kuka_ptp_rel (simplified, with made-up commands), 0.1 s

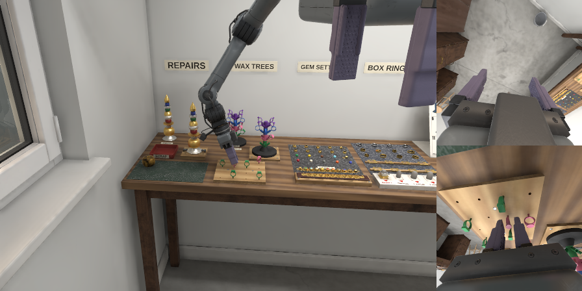R joints 8 57 -62 64 -53 -1 -80, 143 -467 33, -32 22 -92, -33 -94 -11, 23. L joints 16 123 -15 133 -70 25 129, 292 448 562, 0 0 -100, 0 -100 0, 94. Torso joints 759. Base. Camera 514 715 628, -23 -89 -39, -97 25 -1

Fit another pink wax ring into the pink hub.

R: PTP_REL {A1 0.01, A2 -0.08, A3 -0.03, A4 -0.13, A5 0.05, A6 0.01, A7 -0.06}
R: GRIP(9.9)
